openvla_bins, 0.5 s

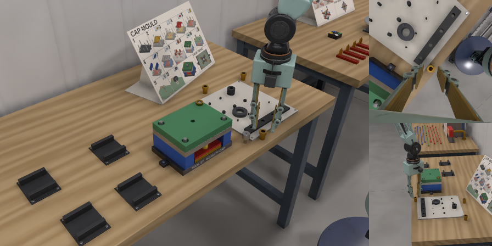R 267 -2 1210, 0 80 59, 95 19 -25, 46. Camera 780, 0 -80 -60

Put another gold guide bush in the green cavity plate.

128 140 137 128 128 128 67
